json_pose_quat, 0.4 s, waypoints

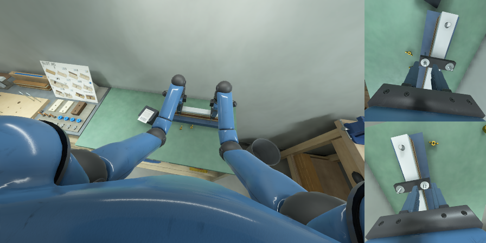R 593 -122 175, 0 0 -100, -100 2 0, 33. L 599 118 177, 0 0 -100, 100 -1 0, 33. Base. Camera 97 11 854, 50 9 -86, 17 -99 0
{"right": {"position": [0.593, -0.122, 0.175], "rotation": [0.001, 0.701, -0.713, 0.001], "gripper": 0.033}, "left": {"position": [0.599, 0.118, 0.177], "rotation": [0.002, -0.712, -0.702, 0.000], "gripper": 0.033}, "base": [0.000, 0.000, 0.000]}

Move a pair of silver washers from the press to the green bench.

{"right": {"position": [0.594, -0.120, 0.147]}, "left": {"position": [0.599, 0.119, 0.147], "rotation": [0.001, -0.714, -0.700, -0.001]}}
